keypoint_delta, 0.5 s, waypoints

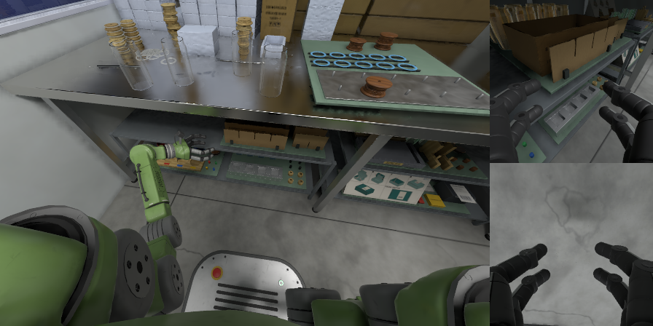R 504 798 -60, 0 100 0, 5 0 100, 57, tips 18 -37 147, 18 37 147, -18 37 147, -18 -37 147. L -175 551 526, 80 33 50, 53 -1 -85, 75, tips 18 46 146, 18 -45 147, -18 -45 147, -18 45 147. Base. Camera 1037, 0 79 61, 100 0 0

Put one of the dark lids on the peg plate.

R500500500500500496500500505t500501500i500500500m500500500r500500500 L440510537463501598395501544t500500500i500500500m500500500r500499500 B500500500
